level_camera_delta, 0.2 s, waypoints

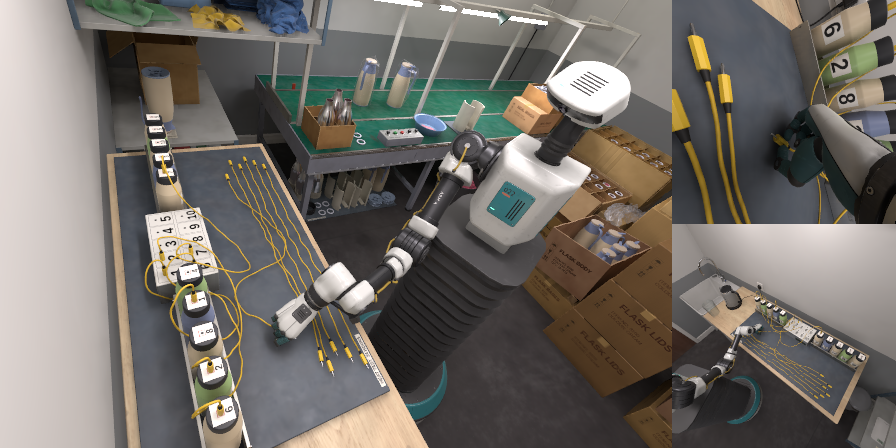R 38 856 450, -33 92 21, -54 0 -84, 1, tips 18 36 106, 18 59 107, 7 44 65, -10 42 58, -21 40 53. Base. Camera 870, 15 68 71, 98 -21 0

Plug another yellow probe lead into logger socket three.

R501504501494503491499t500502499i500498499m500500499r500500500l500500500
